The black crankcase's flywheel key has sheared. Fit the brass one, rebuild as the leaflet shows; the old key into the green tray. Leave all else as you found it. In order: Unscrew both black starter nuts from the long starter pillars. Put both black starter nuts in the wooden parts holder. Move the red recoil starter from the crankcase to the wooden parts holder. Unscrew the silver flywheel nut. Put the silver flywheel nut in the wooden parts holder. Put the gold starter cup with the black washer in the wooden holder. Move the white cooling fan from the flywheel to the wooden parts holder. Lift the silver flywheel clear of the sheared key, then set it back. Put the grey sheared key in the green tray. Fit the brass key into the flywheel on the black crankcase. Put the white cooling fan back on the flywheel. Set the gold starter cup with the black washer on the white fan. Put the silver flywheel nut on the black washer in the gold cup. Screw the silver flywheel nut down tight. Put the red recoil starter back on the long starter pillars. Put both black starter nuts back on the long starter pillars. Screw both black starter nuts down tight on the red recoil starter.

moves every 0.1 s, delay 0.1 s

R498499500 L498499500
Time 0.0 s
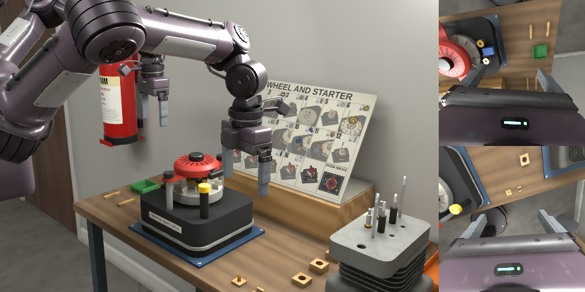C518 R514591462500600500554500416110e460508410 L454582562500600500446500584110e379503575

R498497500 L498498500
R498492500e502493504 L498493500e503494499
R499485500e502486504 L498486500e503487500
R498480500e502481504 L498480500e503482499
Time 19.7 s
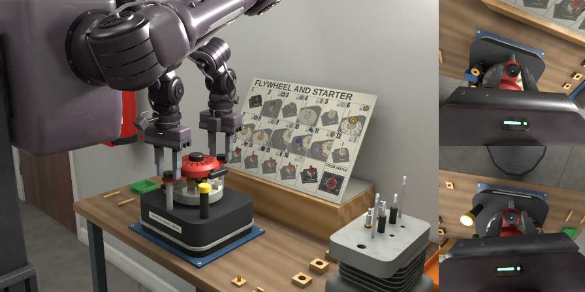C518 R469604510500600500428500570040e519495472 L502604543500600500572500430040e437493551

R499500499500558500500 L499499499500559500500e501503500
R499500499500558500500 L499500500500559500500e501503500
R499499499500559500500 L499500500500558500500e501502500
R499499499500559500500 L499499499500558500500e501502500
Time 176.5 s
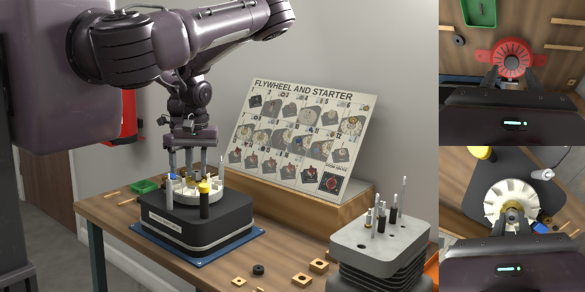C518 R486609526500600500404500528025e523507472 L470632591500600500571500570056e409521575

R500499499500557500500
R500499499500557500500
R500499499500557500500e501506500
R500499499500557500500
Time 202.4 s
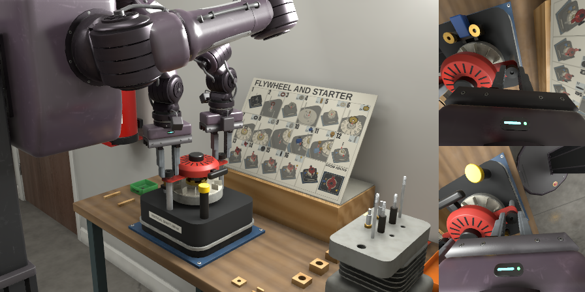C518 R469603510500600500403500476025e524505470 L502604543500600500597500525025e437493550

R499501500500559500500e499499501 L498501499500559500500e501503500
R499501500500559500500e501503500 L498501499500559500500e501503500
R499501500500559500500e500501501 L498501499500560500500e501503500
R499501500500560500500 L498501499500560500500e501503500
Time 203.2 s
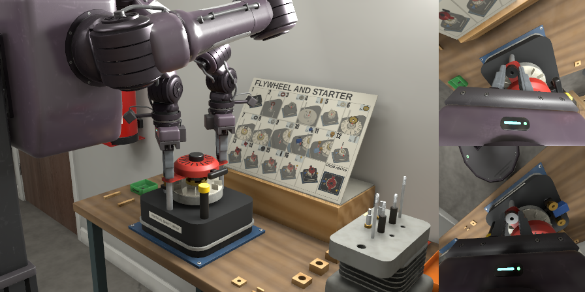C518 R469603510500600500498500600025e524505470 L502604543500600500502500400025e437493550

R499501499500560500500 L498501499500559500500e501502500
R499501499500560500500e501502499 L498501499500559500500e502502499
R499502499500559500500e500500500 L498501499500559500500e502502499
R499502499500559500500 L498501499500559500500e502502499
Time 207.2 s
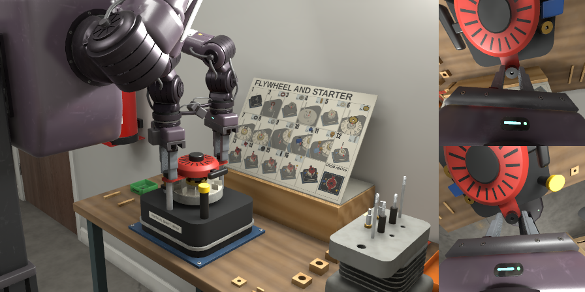C518 R469604510500600500548500412040e497472475 L502604543500600500451500587026e434509559

hold
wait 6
L500498498
hold
hold
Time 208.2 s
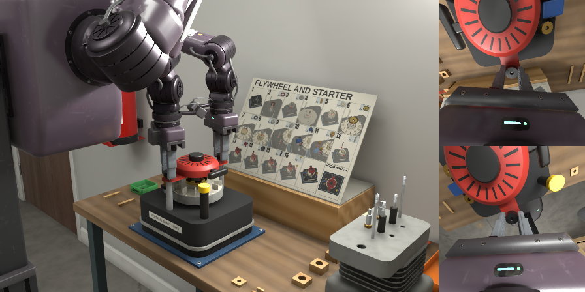C518 R470604510500600500548500412025e497472475 L502604543500600500452500588025e434509559

R499500500500525500500 L500498498500525500500e504493495
R499500500500550500500 L500498498500550500500
R499500500500559500500 L500498498500558500500e504484492
R499500500500559500500 L500498497500559500500
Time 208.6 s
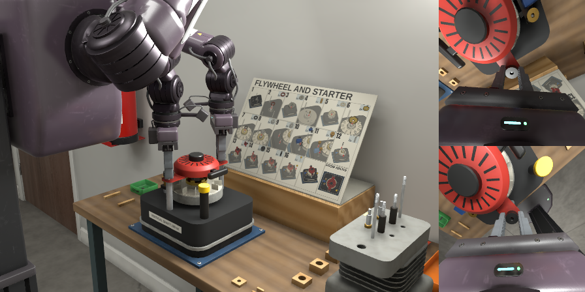C518 R470604510500600500491500400025e503476474 L502604543500600500508500600025e435505557

R499500500500559500500 L500498497500560500500e505484490
R499500500500560500500 L500498497500560500500
R499500500500560500500 L500498497500559500500e505483488
R499500500500559500500 L500498497500559500500
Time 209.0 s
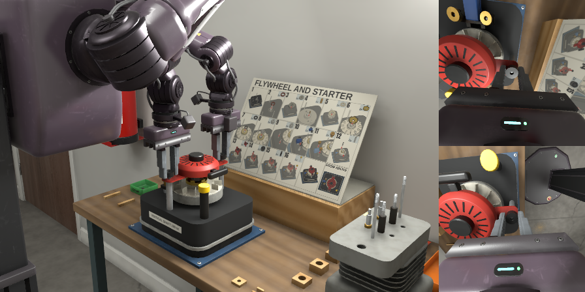C518 R469604510500600500416500445025e510483473 L502604543500600500583500556025e436497553

R499500500500559500500e512516499 L499498496500560500500
R499500500500560500500 L499498496500560500500e503494493
R499500500500560500500 L499498496500559500500e502500498
R499500500500559500500 L499498496499559500500e502501499
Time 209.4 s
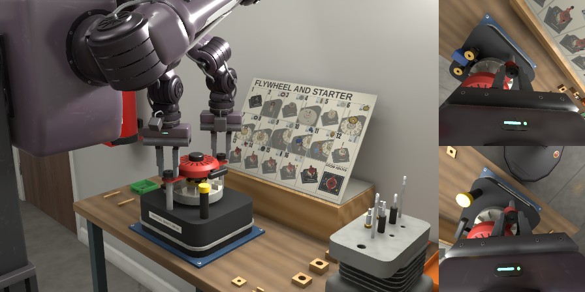C518 R469604510500600500405500531025e515489473 L502604544500600501595500469025e437493550

R499500500500559500500 L498498496499559500500e502502499
R499500500500560500500 L498498496500560500500e502501498
R499500500500560500500 L498498496500560501500e502501498
R499500500500559500500 L498498497500559501500e502501498
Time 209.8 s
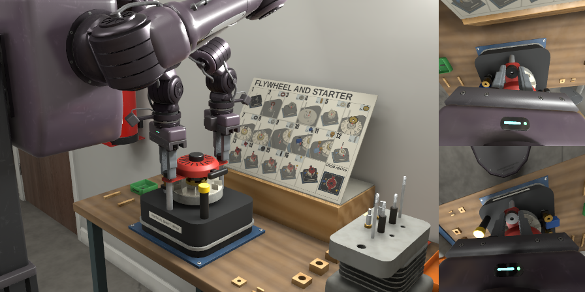C518 R469604510500600500465500594025e520496472 L503604543500600500535500406025e437493550

R499500500500559500500 L498498497500559501500e502501498
R499500500500560500500 L498498497500559501500e502501498
R499500500500560500500 L498498497500559501500e502501498
R499500500500559500500 L498498498500559500500e502501498
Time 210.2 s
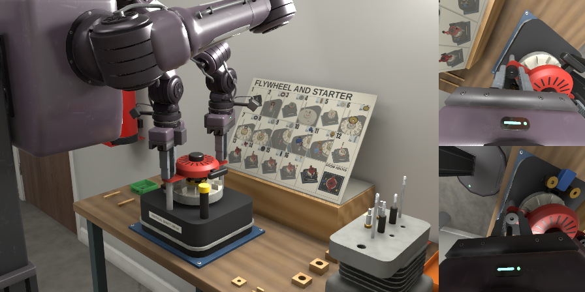C518 R469604510500600500552500586025e523503471 L502604543500600500449500414025e437493550

R499500500500559500500 L498498498500559500500e502502499
R499500499500559500500e501503499 L498498498500559500500e502502499
R499500499500560500500e500500500 L498498498500559500500e503499496
R499500499500555500515 L499498498501555500515
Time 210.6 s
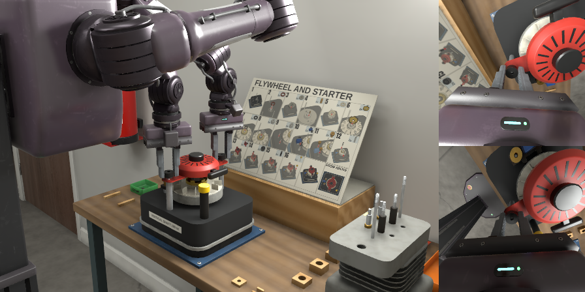C518 R469604510500600500599500513025e524505470 L502604543500600499401500487025e437492550

R499500499500534500500 L499498499501534500500
L499498499500512500500
hold
hold
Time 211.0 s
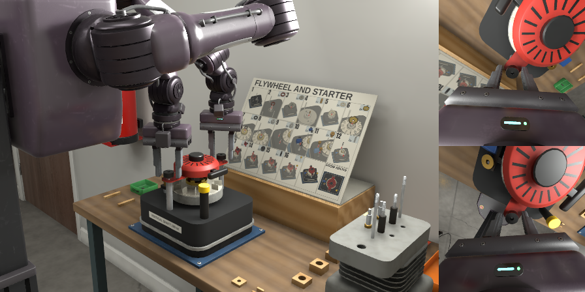C518 R469604510500600500598500483040e524507470 L502603543500600500402500517040e438490548

hold
R499500500500496500500 L498500499500496500500
R499499500500475500500e498493501 L499500499500475500500e499514510
R499499499500453500500 L499499499500453500500
R499499499500444500500e494485502 L498499500500443500500
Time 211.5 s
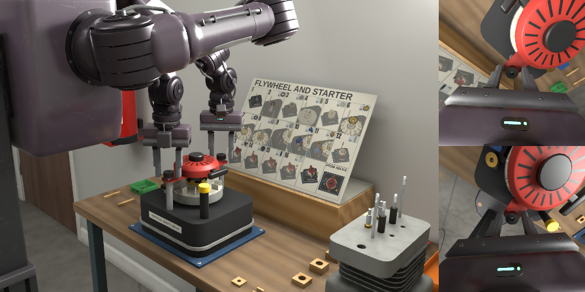C518 R470604510500600500600500509040e523505470 L502604542500600500400500491040e437494551

R499499500500442500500 L498500500500441500500
R499499499500441500500 L499500500500442500500
R499500499500441500500e494487502 L499499499500442500500
R499500499500442500500 L499499499500442500500
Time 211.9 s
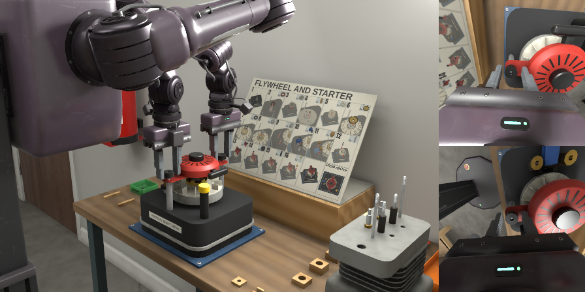C518 R469604510500600500555501583040e521498471 L502604543500600500445500417040e435502556

R499499499500442500500e493485502 L499499500501441500500
R499499499501441500500 L499499499501441500500
R499499499501441500500e491485502 L499500499500442500500e500513503
R500499499500442500500 L499500499500442500500e500507501
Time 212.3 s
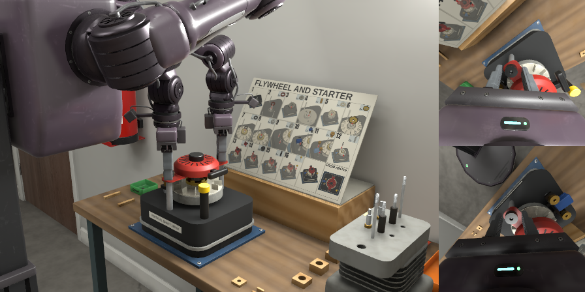C518 R469604510500600500469500595040e517492472 L502604543500600500531500405040e434508559

R500499500500442500500 L499499499500442500500e501501499
R499500500500441500500 L499499499500441500500e501500499
R499500499500441500500 L499499499500441500500e502503499
R499499499500442500500 L499500499500442500500e502500498
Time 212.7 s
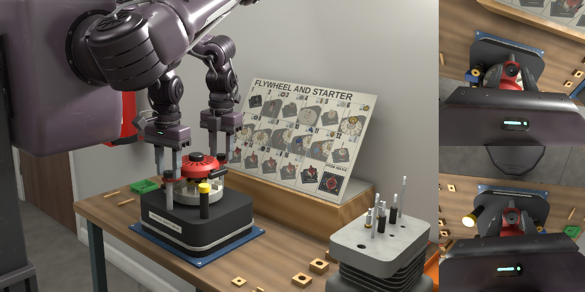C518 R469604510500600499406500535040e512485474 L502604543500600500594500465040e434509559

R499499499501442500500 L499500500500442500500e503499497
R500499499501442500500 L499499499500441500500e502504499
R500499499500441500500 L499499499500441500500e502503499
R499499500500441500500 L499499499500442500500e502500498
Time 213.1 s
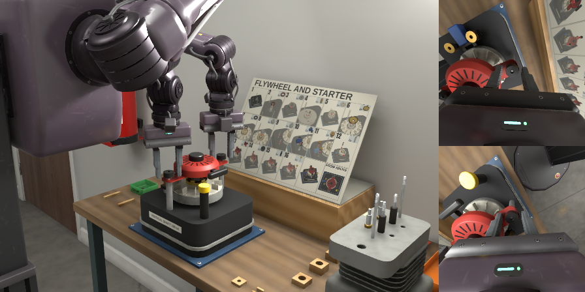C518 R469604510500600500414500449040e505478474 L502604543500600500586500551040e434509559

R499500500500442500500 L499499499500442500500e502500498
R499500499500442500500 L498499499500441500500e502499498
R499499499500441500500 L499499499500441500500e502503499
R499499499500441500500e494496501 L499499499500441500500e501504500
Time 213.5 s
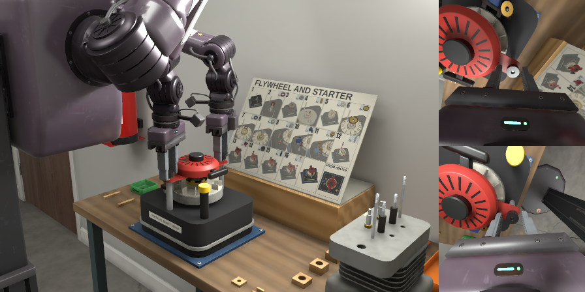C518 R469604510500600500486500401040e497473475 L502604543500600500514500599040e434509559

R500499499500446500474 L499500500500446500474
R500500499500467500500 L500500499500467500500
R499500499500488500500 L499499499500488500500
L499499499
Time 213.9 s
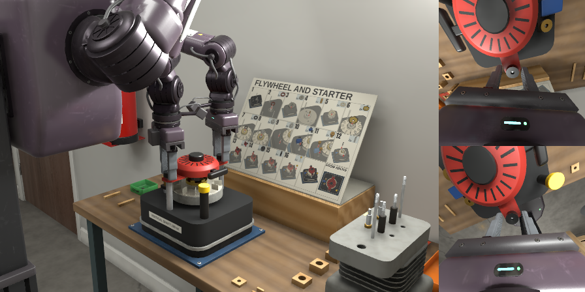C518 R469604510500600500547500412035e496472475 L502604543500600500452500588040e434511560

R499499499
hold
hold
hold
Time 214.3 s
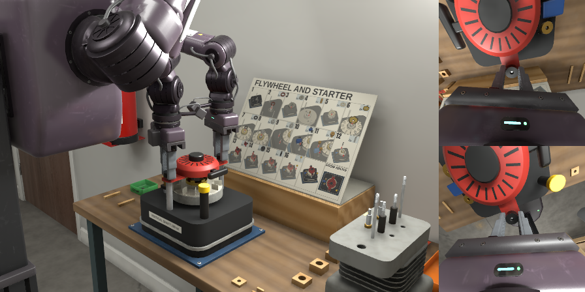C518 R469604510500600500548500412025e496472475 L502604543500600500452500587025e434511560

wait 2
R499499500500525500500 L499499498500525500500e503492496
R499499500500550500500 L499499498500550500500
R499499500500559500500 L500499497500559500500
R499499500500559500500 L500499497500559500500e504484492
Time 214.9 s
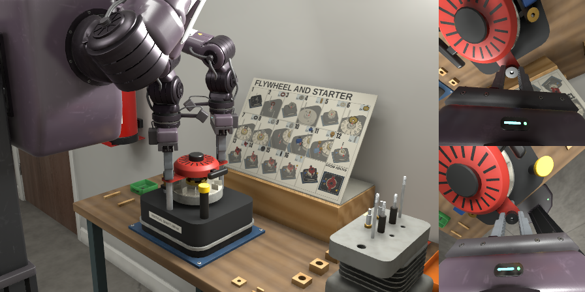C518 R469604510500600500491500400025e502475475 L502604543500600500509500600025e435507558

R499499500500559500500 L500499497500560500500
R499499500500560500500e515515499 L500499497500560500500
R499499500500560500500 L499499497500559500500
R499499500500560500500 L499499497500559500500e506483487
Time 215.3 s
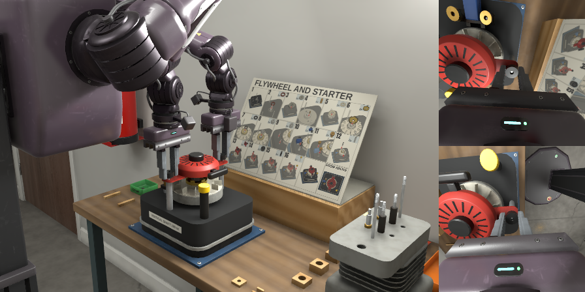C518 R469604510500600500417500445025e509482474 L502604543500600500583500556025e436499555

R499499500500560500500 L499499497500560500500
R499499500500559500500e513515498 L499499497500560500500
R499499500500559500500 L499499497500559500500e505495492
R499499500500560500500 L499499497500559500500e503501497
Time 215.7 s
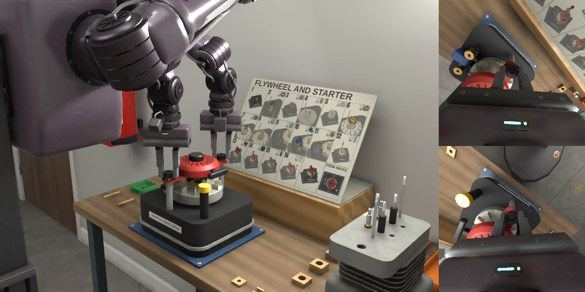C518 R469604510500600500405500531025e514488473 L502604543500600500595500470025e437493550

R499499500500560500500 L499499497500560500500e502503499
R499499500500559500500 L498499497500560500500e502502499
R499499500500559500500 L498499497500559500500e503503499
R499499500500560500500 L498499497500559500500e503500497
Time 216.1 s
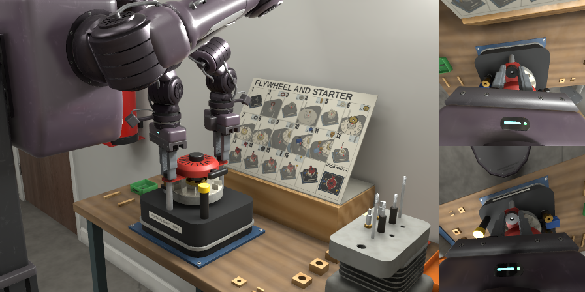C518 R469604510500600500465500594025e519495472 L502604543500600500536500407025e437493551

R499499500500560500500 L498499497500560500500e503500497
R499499500500559500500 L498499497500559500500e503502498
R499499500500559500500 L498499497500559500500e502503499
R499499500500559500500 L498499498500559500500e502503499
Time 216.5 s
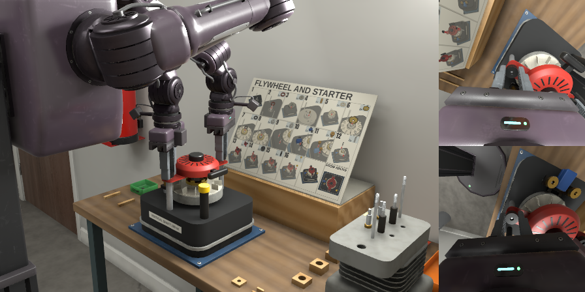C518 R469604510500600500551500586025e522502471 L502604543500600500449500414025e437493550

R499499500500560500500 L498499498500559500500e502503499
R499499500500560500500 L498499498500559500500e502503499
R499499500500559500500e501504499 L499499498500560500500e503499496
R499499500500555500515e500498500 L499499498500556500515
